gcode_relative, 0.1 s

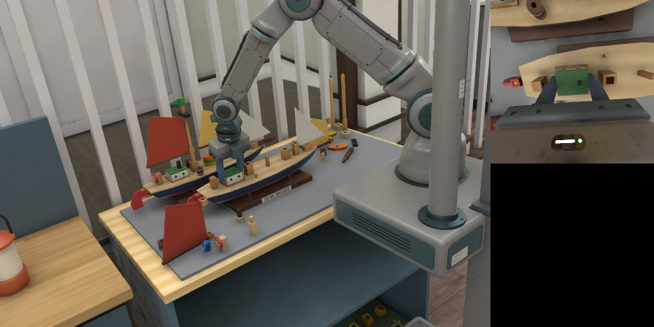R 525 284 107, 21 -1 -98, -1 -100 0, 53. Base. Camera -567 868 703, 78 -46 -42, -55 -82 -13

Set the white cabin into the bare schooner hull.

G91 G1 X0.0 Y0.0 Z-3.1 A0.0 B0.0 C0.0 S43.1
